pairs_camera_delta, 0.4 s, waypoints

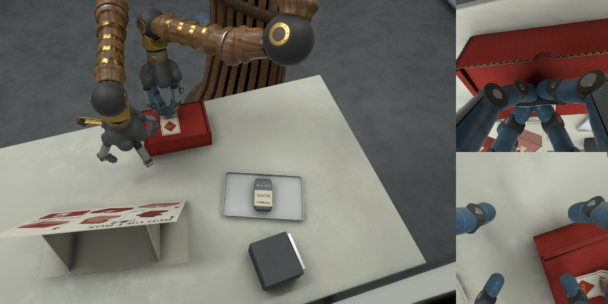R -293 -22 1025, -8 35 93, 75 -59 29, 120, tips 0 -70 179, 70 0 179, 0 70 179, -69 0 179. L -202 -135 1094, 3 78 62, 64 -49 59, 12, tips 0 22 175, 8 5 178, 0 -10 175, -11 3 176. Base. Camera 992, 0 -49 -87

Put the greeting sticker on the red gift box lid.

R: position x=+4 y=+0 z=+0 rotation rx=+0.2 ry=-1.0 rz=-0.4 grip=+1 thumb thumb_x=+0 thumb_y=+0 thumb_z=+0 index index_x=+0 index_y=+0 index_z=+0 middle middle_x=+0 middle_y=+0 middle_z=+0 ring ring_x=+0 ring_y=+0 ring_z=+0 | L: position x=+0 y=+0 z=+0 rotation rx=+0.2 ry=-0.1 rz=+0.1 grip=-12 thumb thumb_x=+0 thumb_y=+0 thumb_z=-1 index index_x=-11 index_y=-5 index_z=-6 middle middle_x=+3 middle_y=+4 middle_z=-3 ring ring_x=+6 ring_y=+1 ring_z=-4 | base forward=+0 left=+0 turn_left=+0.0
